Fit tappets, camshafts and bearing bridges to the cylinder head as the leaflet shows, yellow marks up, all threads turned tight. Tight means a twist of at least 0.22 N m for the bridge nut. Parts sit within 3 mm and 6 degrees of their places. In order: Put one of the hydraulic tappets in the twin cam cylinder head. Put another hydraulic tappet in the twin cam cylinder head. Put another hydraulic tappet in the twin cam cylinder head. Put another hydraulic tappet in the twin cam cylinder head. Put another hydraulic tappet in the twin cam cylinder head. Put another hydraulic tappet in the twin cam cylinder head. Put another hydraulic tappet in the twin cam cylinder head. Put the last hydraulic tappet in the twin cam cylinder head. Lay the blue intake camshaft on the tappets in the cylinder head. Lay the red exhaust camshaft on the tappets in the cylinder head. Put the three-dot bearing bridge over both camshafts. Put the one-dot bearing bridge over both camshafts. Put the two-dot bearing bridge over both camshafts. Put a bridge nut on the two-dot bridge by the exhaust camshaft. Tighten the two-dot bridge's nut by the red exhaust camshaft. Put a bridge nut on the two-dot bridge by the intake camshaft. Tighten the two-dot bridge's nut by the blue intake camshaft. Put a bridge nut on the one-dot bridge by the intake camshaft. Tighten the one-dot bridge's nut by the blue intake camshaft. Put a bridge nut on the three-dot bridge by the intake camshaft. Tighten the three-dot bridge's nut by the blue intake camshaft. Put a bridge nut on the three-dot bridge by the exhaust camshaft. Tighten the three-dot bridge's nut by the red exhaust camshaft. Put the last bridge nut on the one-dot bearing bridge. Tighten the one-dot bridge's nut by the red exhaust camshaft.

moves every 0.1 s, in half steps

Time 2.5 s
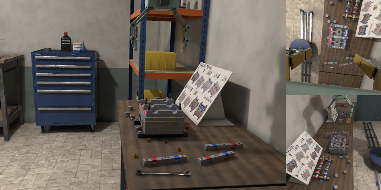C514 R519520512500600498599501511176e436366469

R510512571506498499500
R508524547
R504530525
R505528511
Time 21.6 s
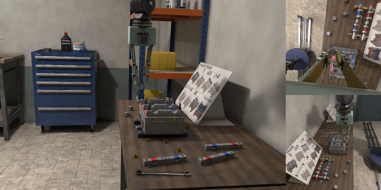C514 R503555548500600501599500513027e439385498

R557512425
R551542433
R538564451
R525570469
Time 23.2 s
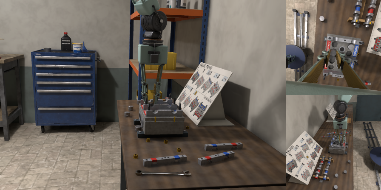C514 R514575535500600500599500513027e454397494

R500518500
R500518500
R501514498
R500510500
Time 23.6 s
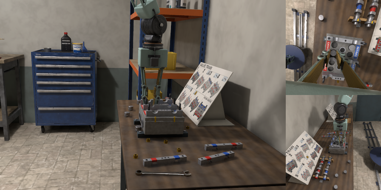C514 R514578535500600500599500513027e455399495

hold
hold
hold
R500500500500500500510
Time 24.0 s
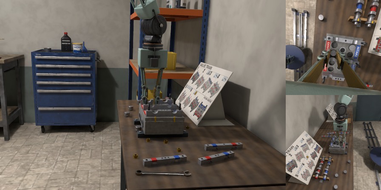C514 R514579535500600500599500513027e455400495

hold
hold
hold
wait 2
R500492500
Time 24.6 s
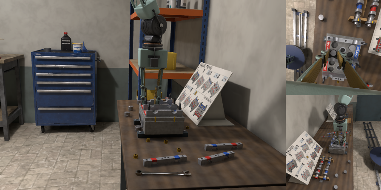C514 R514579535500600500599500513037e455400495

R499480502
R491456509
R482436522500500500511
R469424539
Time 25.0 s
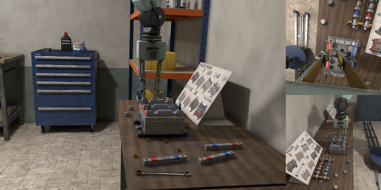C514 R511568538501600500599499513042e451394494

R459428557
R448450571
R444476578
R444510578
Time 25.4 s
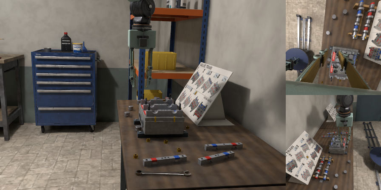C514 R501559552501600500599499513048e440387500

R446536575
R450558570
R454570563
R460576555
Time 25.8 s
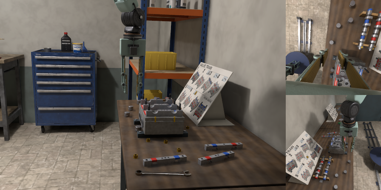C514 R490572567500600499599500513048e437395513

R467578545
R475574534
R485568521
R493552510
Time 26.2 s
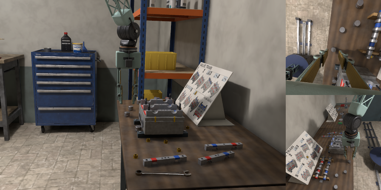C514 R485587573500600499599500513048e438406522

R498534503
R500518500
hold
hold
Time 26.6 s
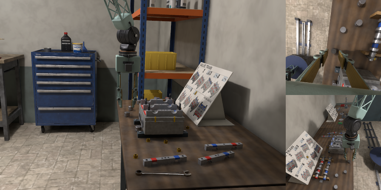C514 R485590573500600500599500513048e439409523

R500500500
R500502500
hold
hold
R500506500
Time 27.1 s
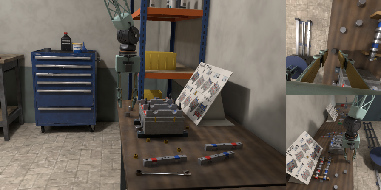C514 R485590573500600500599500513048e439409523

R501514498500502500500
R503522500
R503526500
R501528498
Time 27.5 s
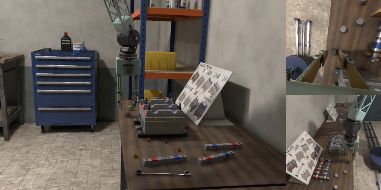C514 R486594573500600500599500512048e441412524

R500526497
R500518500
R500512500
hold
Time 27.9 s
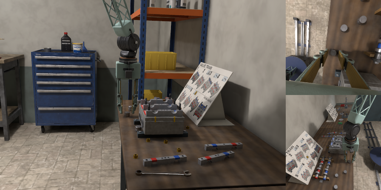C514 R486598573500600500599500512048e442415526

hold
R500500500500500500470
hold
hold
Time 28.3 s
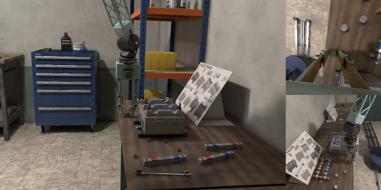C514 R486599573500600500599500512039e442416526

hold
hold
hold
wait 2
R500492500
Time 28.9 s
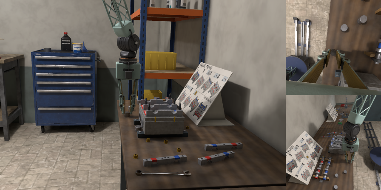C514 R486599573500600500599500512027e442416526

R500478500
R500452500
R502428497
R508410486
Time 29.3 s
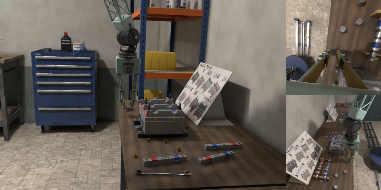C514 R486590573501600500599499512027e439409523

R514406473
R523412458
R531418446
R539424437
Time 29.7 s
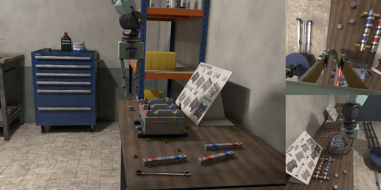C514 R490571565501600501599499512027e437395512

R542426429
R541434426
R544444423
R548460416
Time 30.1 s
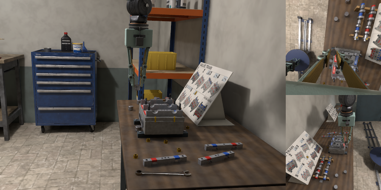C514 R498558551500600501599500512027e438384498

R552478412
R552494412
R551508413
R544530423
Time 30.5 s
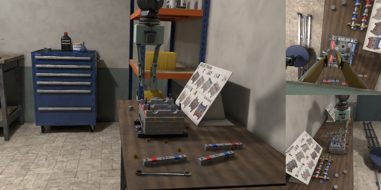C514 R510554531499600501599500512027e445382486

R535552439
R523566462
R511566481
R503554492
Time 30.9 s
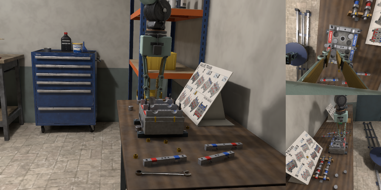C514 R515567521499600500599501512027e453389484

R501540498
R500522500
hold
R500502500
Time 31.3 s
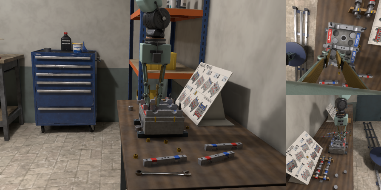C514 R515573521500600500599500512027e456393486

hold
hold
hold
R500504500
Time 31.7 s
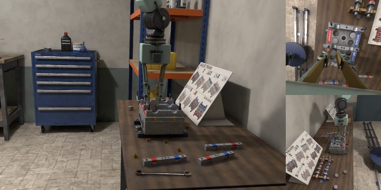C514 R515573521500600500599500512027e456393486

R500510500500498500500
R500516500
R500518500
R500518500
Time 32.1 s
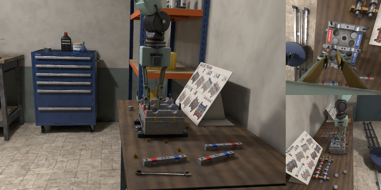C514 R515576521500600500599500513027e457395487

R500518500
R500512500
R500508500
hold
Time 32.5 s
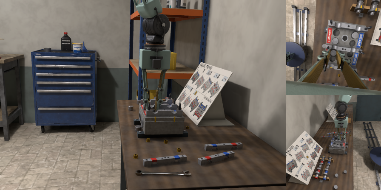C514 R515579521500600500599500513027e458397487

hold
hold
R500500500500500500510
hold
hold
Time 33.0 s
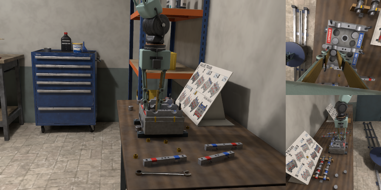C514 R515579521500600500599500513037e458397487

hold
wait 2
R500492500
R500480500
R500454500
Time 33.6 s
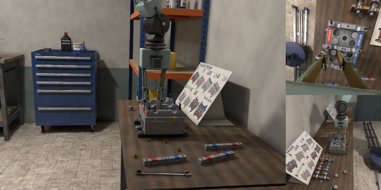C514 R515577521500600500599500513037e457395487

R499432502
R495422511
R492426524
R486450547
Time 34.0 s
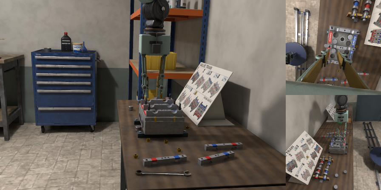C514 R515562523501600500599499513037e450386484

R478472568499500502511
R470490589
R467498600
R467502604
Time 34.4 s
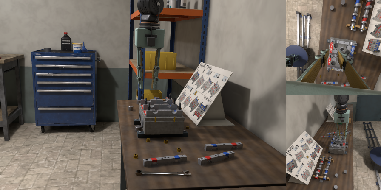C514 R510558538500600499599500513041e444386494

R467504604
R465508603
R466518601
R470536597
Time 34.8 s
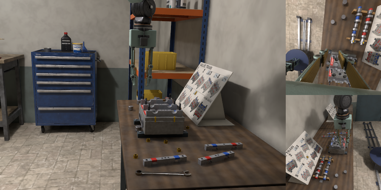C514 R502560562500600498599500513048e440392507

R470546592
R470552592
R470554592
R472556590
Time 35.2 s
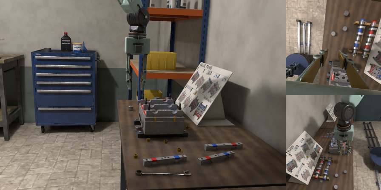C514 R495570582500600498599501513048e437404521

R473558584
R476560577
R479560564
R486554544
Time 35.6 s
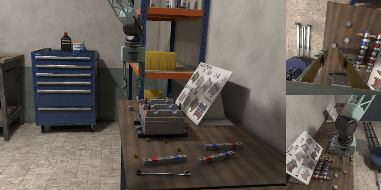C514 R490582598500600498599501513048e435418533

R491546526
R498532513
R499524504
R501512498
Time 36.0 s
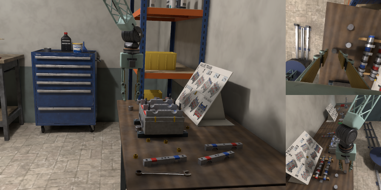C514 R489589602500600499599500513048e436424536

hold
hold
R500502500
hold
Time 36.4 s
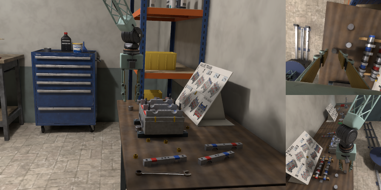C514 R489590602500600500599500513048e436424536

hold
hold
R502506501
R503514500
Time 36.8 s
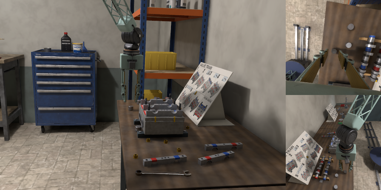C514 R489591602500600500599500513048e436424536

R504522501
R503526500
R502528501
R500526500
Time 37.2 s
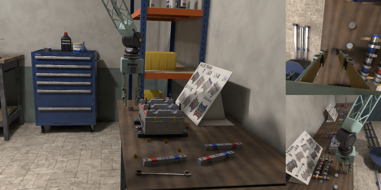C514 R490597602500600499599500513048e438428537

R500518500
R500512500
hold
hold
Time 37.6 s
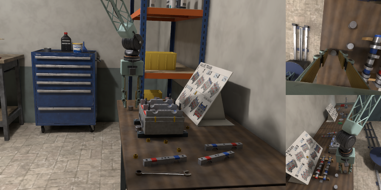C514 R490599602500600500599500513048e438430538

R500500500500500500470
hold
hold
hold
hold
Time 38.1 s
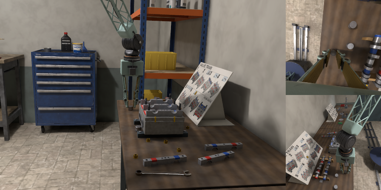C514 R490599602500600500599500513028e438430538

hold
hold
hold
R500492500
R501480498
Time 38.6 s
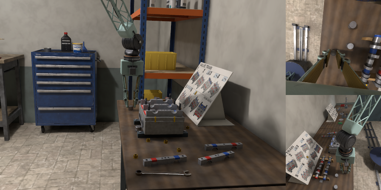C514 R490598602500600500599500513027e438430538

R504456488
R508436476
R515422459
R521422446
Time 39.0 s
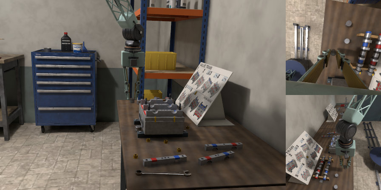C514 R491586597501600501599499513027e437419532

R527424436
R529426430
R530426425
R531428423
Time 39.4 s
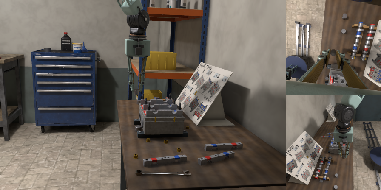C514 R497571583501600501599499513027e438404520

R531430423
R531436423
R533446420
R532458415
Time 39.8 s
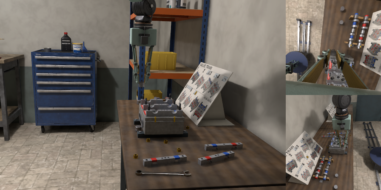C514 R504556564500600501599499513027e439392507

R535480411
R535502411
R531532426
R525554442
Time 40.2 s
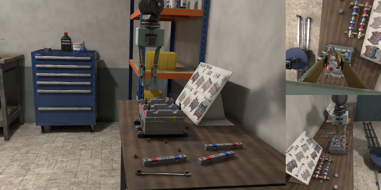C514 R511558547499600501599501513027e444389497

R516564465
R508564479
R501552491500500497500
R500538497
